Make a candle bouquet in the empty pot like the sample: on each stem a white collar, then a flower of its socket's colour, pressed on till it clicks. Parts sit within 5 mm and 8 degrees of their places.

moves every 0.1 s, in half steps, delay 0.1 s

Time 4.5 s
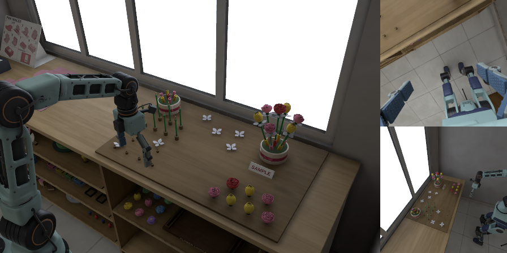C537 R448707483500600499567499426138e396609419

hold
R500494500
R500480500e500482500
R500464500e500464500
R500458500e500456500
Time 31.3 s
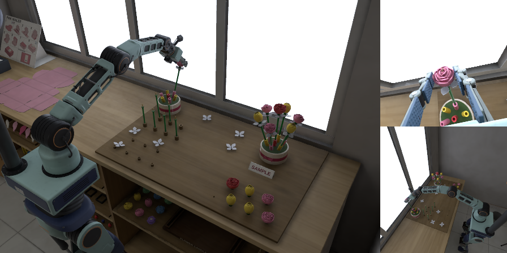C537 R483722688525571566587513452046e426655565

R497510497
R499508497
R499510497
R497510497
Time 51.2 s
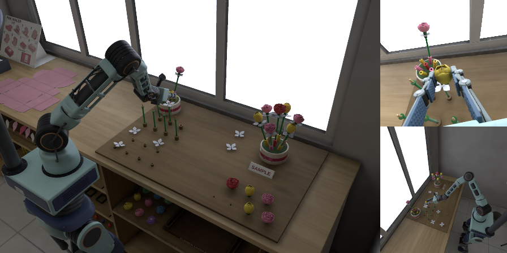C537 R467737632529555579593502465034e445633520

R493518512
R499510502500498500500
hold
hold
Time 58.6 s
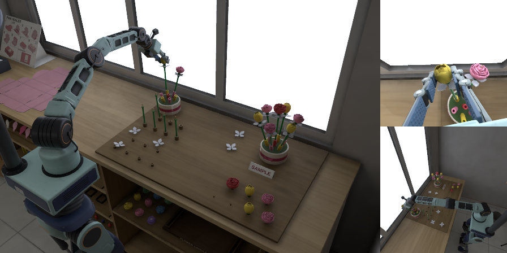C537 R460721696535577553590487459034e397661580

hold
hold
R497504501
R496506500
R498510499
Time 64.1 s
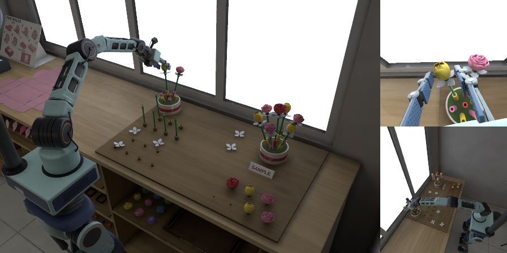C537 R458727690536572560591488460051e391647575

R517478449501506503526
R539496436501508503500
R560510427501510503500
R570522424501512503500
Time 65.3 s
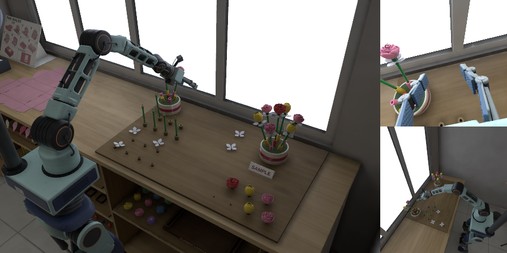C537 R498738644547572552578494438077e418635556

R576536435501512503500
R576538435501512503500
R576542435503514503500
R578542436504514501500
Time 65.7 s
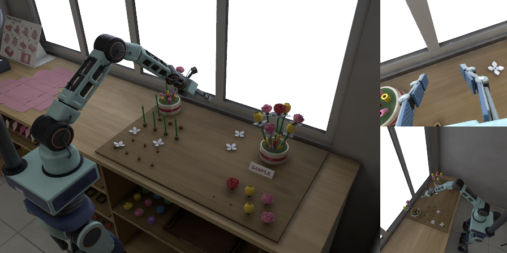C537 R513745632549572549573496432077e432639550

R577544437502512501500
R577544439501512503500
R576546441501512503500
R575548443501512503500
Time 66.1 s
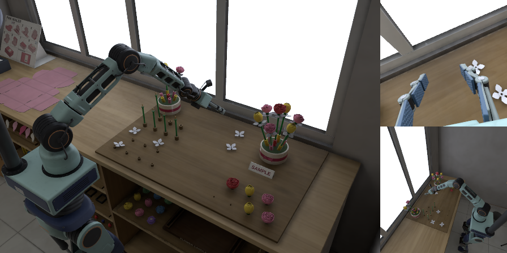C537 R530755618553572545566498425077e444648544

R574550445502512501500
R568550455502512501500
R557550468502510501500
R541542483502506501500
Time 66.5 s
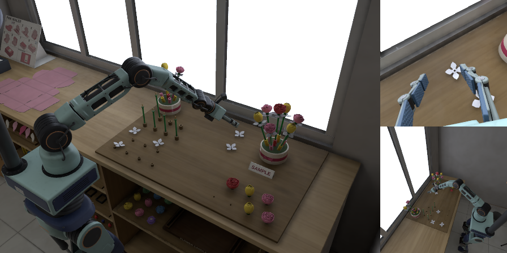C537 R546766608555573541559500419077e452661540

R524528494
R509512499
hold
hold
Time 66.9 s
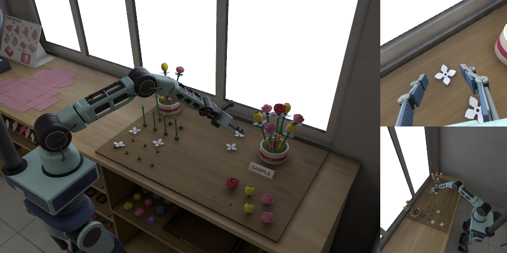C537 R551771606556572540558501418077e454666540

hold
R503506503
R506514507
R510524508500502500500
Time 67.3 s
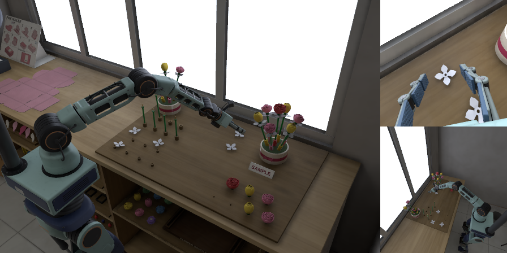C537 R551773607556573540557501418077e454668541

R512530509
R514532509
R514528509
R509520505
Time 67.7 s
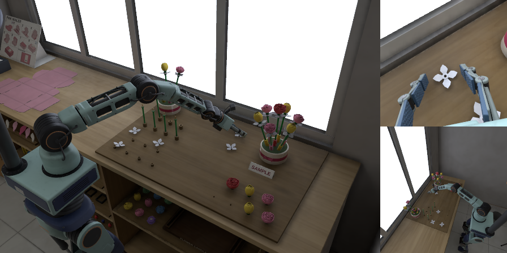C537 R554779609556573540557501418077e454677543

R505512504
hold
hold
R500498500498500499482
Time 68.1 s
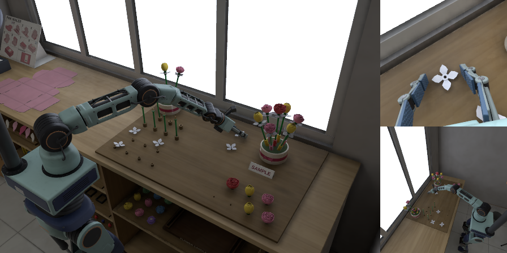C537 R555781609556572540557501418077e454680544

hold
R500500500500500500500
hold
hold
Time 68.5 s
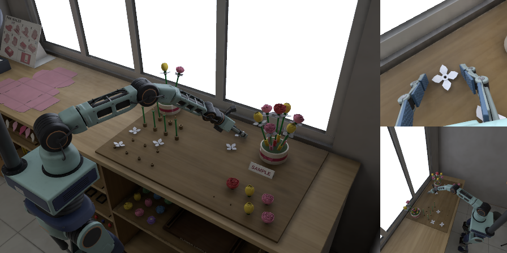C537 R555781609556573539557500418077e454680544

hold
hold
hold
hold
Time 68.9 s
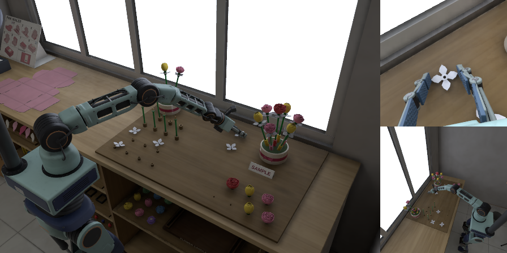C537 R555781609556573539557500418062e454680544

hold
R500492500500500500496
R500480500
R494464500500498500500
R482454497500494500500
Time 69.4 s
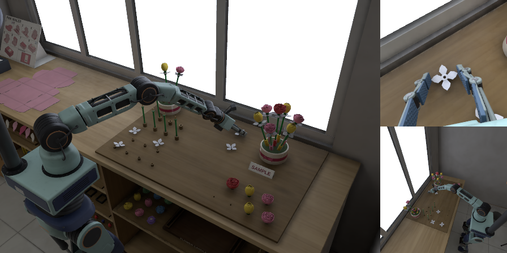C537 R554775609556572540558500418062e454675544

R464444495500490500500
R442438495499486502500
R427438496499482502500
R418442497500480500500
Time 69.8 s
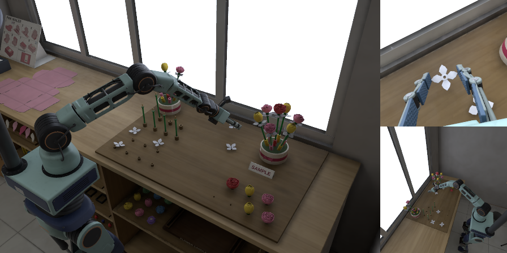C537 R543763608553572545565500424062e453656535

R410444496500478500500
R409448493499478502500
R409452493499478502500
R406456494501478503500
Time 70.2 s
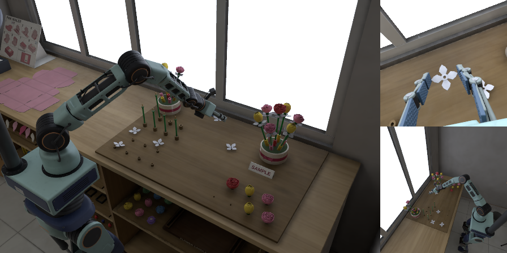C537 R522751607545572553576499436062e450640521

R404458493501478503500
R404460493499478502500
R401464495499478502500e482462446
R400470494499478502500e482468446
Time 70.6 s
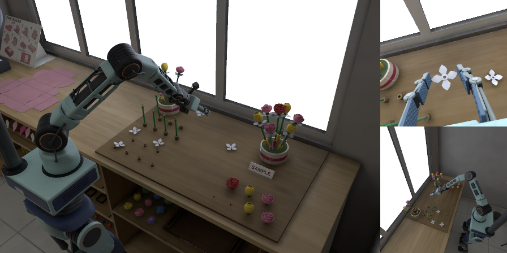C537 R501742605536572559586499449062e445629510

R398476491499478502500e482472452
R400484492502480501500e483478459
R419498495502482501500e494490470
R441512497499486502500e506504479
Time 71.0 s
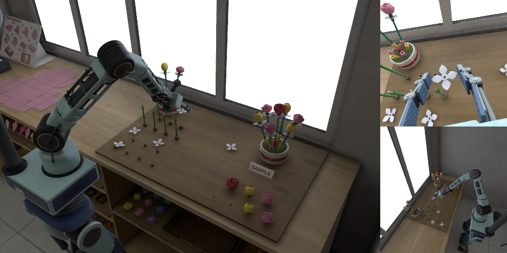C537 R480738603527572564592499462062e442624501

R467518498499492502500e513512488
R485518501e512512496
Re508508501
R500504500
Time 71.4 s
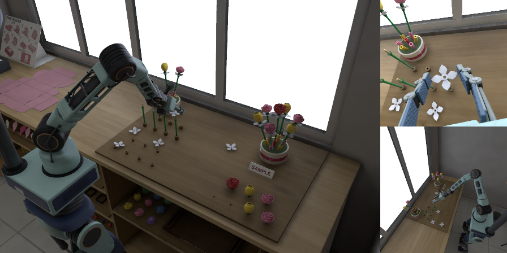C537 R475742603524572565594500465062e444626500

hold
hold
hold
R500504500
R502508501
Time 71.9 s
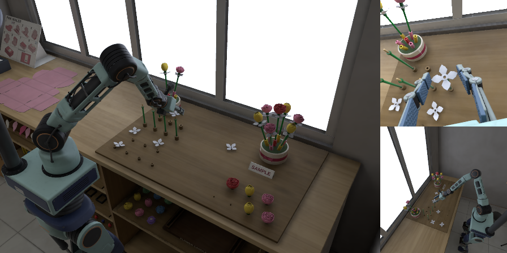C537 R475742603524572565594500465062e444626500

R502512501
R500512500
R498512499
R498512499
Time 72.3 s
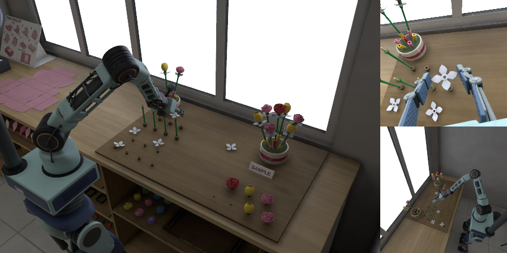C537 R476745603524572565594500465062e446628500

R500510500
R500510500
R500510500
R500512500
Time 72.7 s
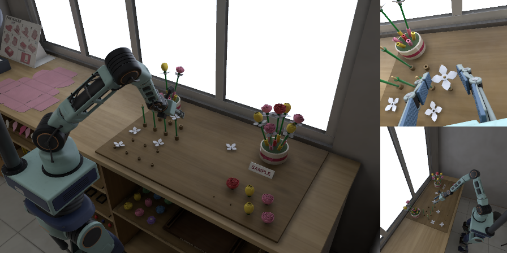C537 R476747603524572565594500465062e447630501

R500510500
R500508500
R500506500
hold
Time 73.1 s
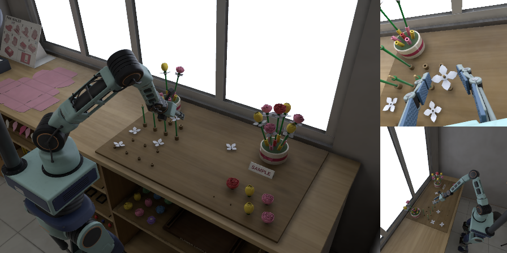C537 R476749603524572565594500465062e449632501

hold
hold
R500500500500500500513
hold
hold
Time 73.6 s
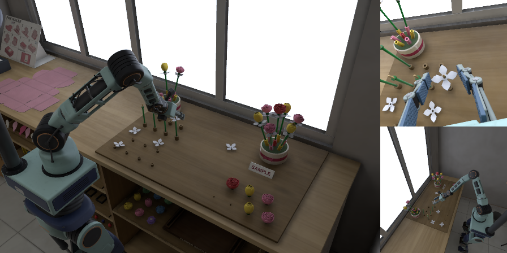C537 R476749603524572565594500465072e449632501

hold
R499494497
R499486497
R500478489
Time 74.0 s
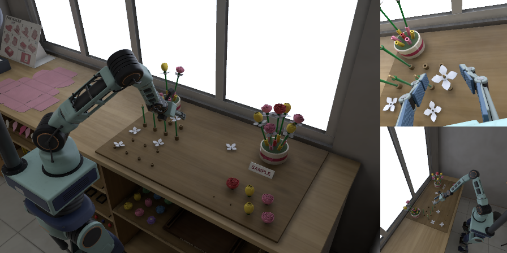C537 R475747602524572565594500465076e448631500

R504468478500502500500
R514466458500506500500
R526472437499510502500
R537484420499514502479
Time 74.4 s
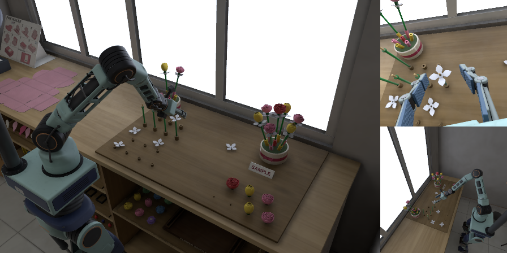C537 R479741594527572564592500461076e443625493

R545494410499516502500
R546498406499516502500
R547502404497516501500
R550504403497518503500
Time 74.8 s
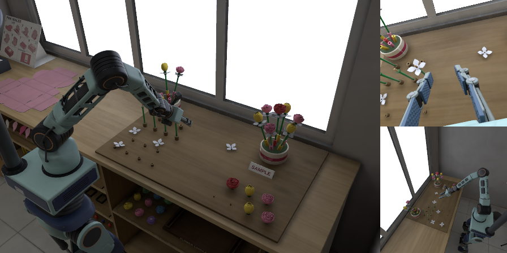C537 R490740571535573558586501449055e439623479

R549506405497518503500
R550510403497518501500
R549510405499518502500
R551512404499518502500
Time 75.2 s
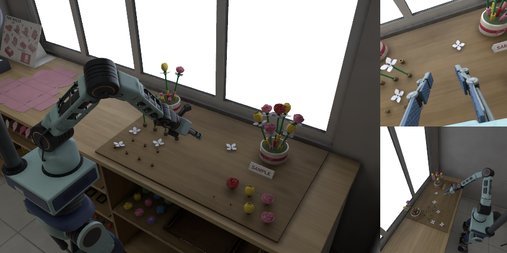C537 R500742553540575553579501439055e436624468

R551514404497518501500
R551516404497518501500
R550514408497518501500
R550516408497518501500
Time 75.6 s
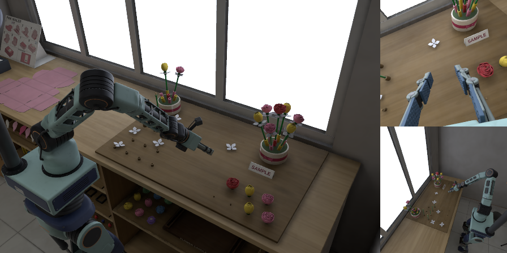C537 R511745532546576546570501429055e435627459

R550518408497518501500
R552520408497518501500
R553522407497518501500
R552524408499518502500
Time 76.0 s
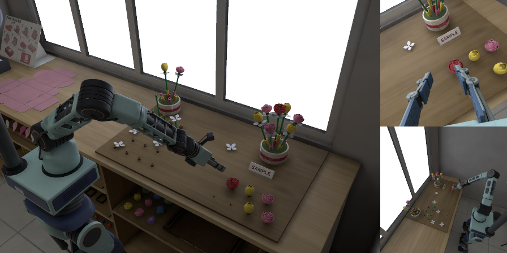C537 R523749511550577539560501420055e435632453

R551524410499518502500
R554526409497518501500
R555528412497518501500
R552534419497516501500
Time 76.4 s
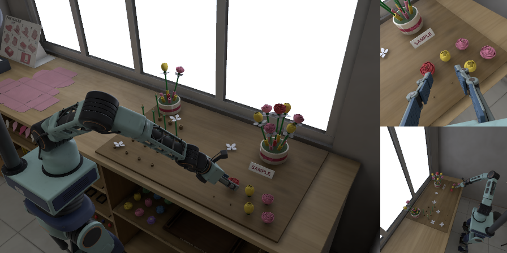C537 R535755492554578532549502413055e438639449

R548538435497514501500
R538538457497512501500
R526530478
R514518492
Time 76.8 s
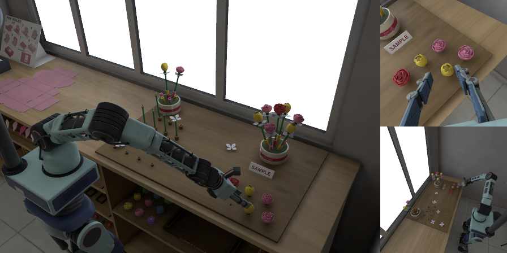C537 R544763482555579527542501409055e443647448

R505506498
hold
hold
R504510501500502500500
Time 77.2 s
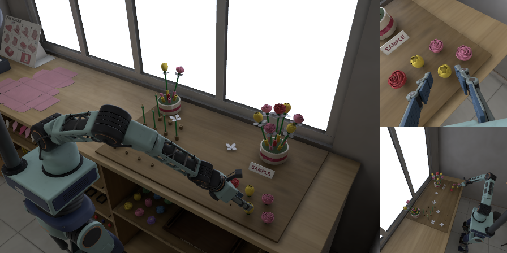C537 R544764481555579526542501409055e444648448

R507520505
R512534507
R518542509
R518544509
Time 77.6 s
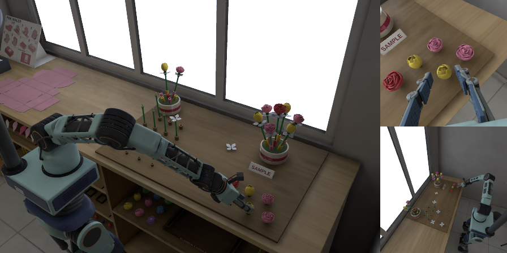C537 R548772483555579526541501409055e448653450

R514538508498502499500
R509526504
R507516503
R504508501
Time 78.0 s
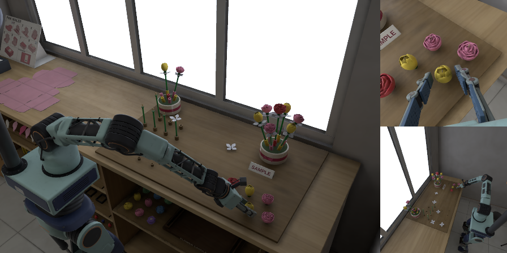C537 R549777484556579525540500408055e451658451

hold
hold
R500500500500500500479
R500500500
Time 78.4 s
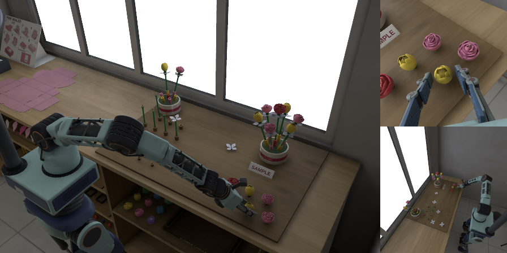C537 R550777484556579525540500408054e451659451

hold
hold
hold
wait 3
R500492500500500500493
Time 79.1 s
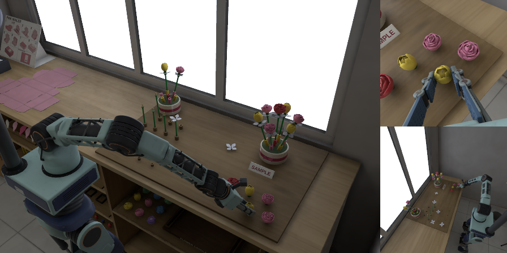C537 R550777484556579525540500408035e451659451

R499480502
R495466507500498500500
R489458517500496500500
R478452535500494500500
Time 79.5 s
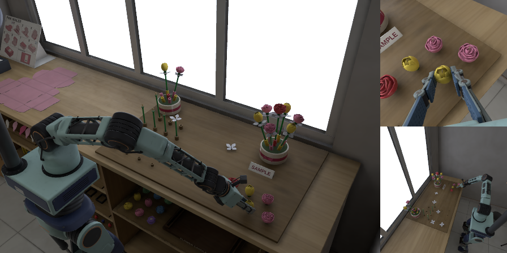C537 R549772485556579525541500409034e449653452

R469452554500492500500
R458454572500490500500
R452458580500488500500
R451462584500486500500
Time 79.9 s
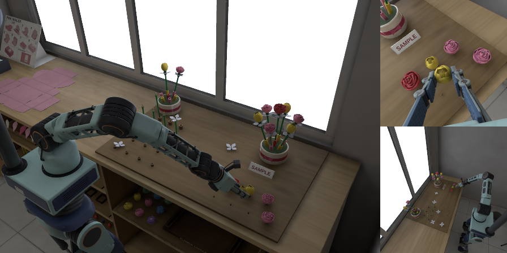C537 R541762498554579529547500412034e446641458

R448464587501486503500
R448466587502486501500
R450468586500486500500
R450468588500486500500
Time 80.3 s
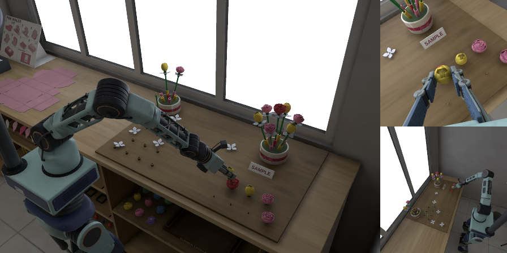C537 R529754516551579534556500417034e442632466

R448470585500486500500
R448472587502486501500
R447472589502486501500
R446474591500486500500
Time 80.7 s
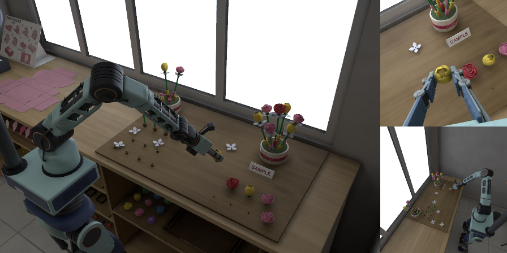C537 R518747535548579539564500423034e439624475

R447474589500486500500
R448476587499486502500
R448478587499486502500
R447480589500486500500
